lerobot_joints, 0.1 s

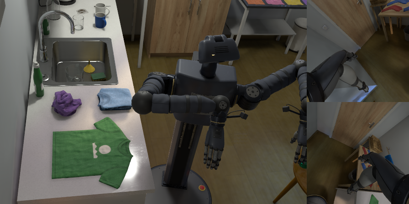R joints 114 12 -84 110 -101 98 -84, 442 49 303, 0 0 -100, 100 0 0, 96, tips 15 -12 123, 21 106 124, 4 106 125, -13 107 122, -28 104 102. L joints 70 131 -57 136 105 -56 11, 298 437 250, 0 0 -100, -100 0 0, 96, tips 15 12 123, 21 -106 124, 4 -106 125, -13 -107 122, -28 -104 102. Torso joints 755. Base. Camera 1438 -240 1434, -75 0 -66, -9 99 11
{"right_j1.pos": 113.8, "right_j2.pos": 12.0, "right_j3.pos": -83.7, "right_j4.pos": 109.8, "right_j5.pos": -101.0, "right_j6.pos": 97.6, "right_j7.pos": -83.6, "right_grip.pos": 100, "right_thumb_x.pos": 14.9, "right_thumb_y.pos": -12.0, "right_thumb_z.pos": 123.1, "right_index_x.pos": 21.1, "right_index_y.pos": 105.6, "right_index_z.pos": 124.2, "right_middle_x.pos": 3.9, "right_middle_y.pos": 106.3, "right_middle_z.pos": 125.3, "right_ring_x.pos": -12.6, "right_ring_y.pos": 106.7, "right_ring_z.pos": 121.6, "right_little_x.pos": -28.2, "right_little_y.pos": 104.3, "right_little_z.pos": 102.2, "left_j1.pos": 70.2, "left_j2.pos": 131.1, "left_j3.pos": -56.8, "left_j4.pos": 136.3, "left_j5.pos": 105.0, "left_j6.pos": -56.3, "left_j7.pos": 11.4, "left_grip.pos": 100, "left_thumb_x.pos": 15.0, "left_thumb_y.pos": 12.0, "left_thumb_z.pos": 123.1, "left_index_x.pos": 21.1, "left_index_y.pos": -105.6, "left_index_z.pos": 124.2, "left_middle_x.pos": 4.0, "left_middle_y.pos": -106.2, "left_middle_z.pos": 125.3, "left_ring_x.pos": -12.6, "left_ring_y.pos": -106.9, "left_ring_z.pos": 121.5, "left_little_x.pos": -28.2, "left_little_y.pos": -104.4, "left_little_z.pos": 102.2, "t1.pos": 754.7, "forward.pos": 0.0, "left.pos": 0.0, "turn_left.pos": 0.0}

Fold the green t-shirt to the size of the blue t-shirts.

{"right_j1.pos": 114.1, "right_j2.pos": 12.0, "right_j3.pos": -83.5, "right_j4.pos": 110.4, "right_j5.pos": -100.8, "right_j6.pos": 97.9, "right_j7.pos": -83.1, "right_grip.pos": 100, "right_thumb_x.pos": 14.9, "right_thumb_y.pos": -12.0, "right_thumb_z.pos": 123.1, "right_index_x.pos": 21.1, "right_index_y.pos": 105.6, "right_index_z.pos": 124.3, "right_middle_x.pos": 3.9, "right_middle_y.pos": 106.3, "right_middle_z.pos": 125.3, "right_ring_x.pos": -12.6, "right_ring_y.pos": 106.7, "right_ring_z.pos": 121.6, "right_little_x.pos": -28.2, "right_little_y.pos": 104.3, "right_little_z.pos": 102.2, "left_j1.pos": 70.8, "left_j2.pos": 131.8, "left_j3.pos": -57.1, "left_j4.pos": 136.6, "left_j5.pos": 105.5, "left_j6.pos": -56.3, "left_j7.pos": 10.9, "left_grip.pos": 100, "left_thumb_x.pos": 15.0, "left_thumb_y.pos": 12.0, "left_thumb_z.pos": 123.1, "left_index_x.pos": 21.1, "left_index_y.pos": -105.6, "left_index_z.pos": 124.2, "left_middle_x.pos": 4.0, "left_middle_y.pos": -106.2, "left_middle_z.pos": 125.3, "left_ring_x.pos": -12.6, "left_ring_y.pos": -106.9, "left_ring_z.pos": 121.5, "left_little_x.pos": -28.2, "left_little_y.pos": -104.4, "left_little_z.pos": 102.2, "t1.pos": 754.7, "forward.pos": 6.0, "left.pos": 0.0, "turn_left.pos": -0.1}
